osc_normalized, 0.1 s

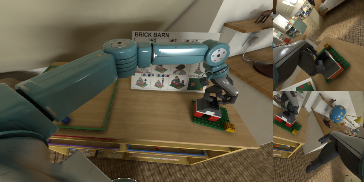R 455 -354 199, 0 0 -100, 100 0 0, 96, tips 15 -12 123, 21 106 124, 4 106 125. L 616 -99 95, 1 1 -100, -19 98 1, 8, tips 18 -30 107, 18 -62 108, 7 -44 65. Base. Head 32 49. Camera 229 42 457, 56 35 -75, 53 -85 0

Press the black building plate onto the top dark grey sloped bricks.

[0.000, 0.000, 0.000, 0.000, 0.000, 0.000, -1.00, 0.000, 0.000, 0.000, 0.000, 0.000, 0.000, 0.000, 0.000, 0.000, 0.000, 0.000, -0.019, 0.010, 0.007, -0.001, 1.00, 0.000, 0.000, 0.000, 0.000, 0.006, -0.002, 0.000, -0.006, -0.003, 0.000, 0.000, 0.000, 0.000, 0.000]
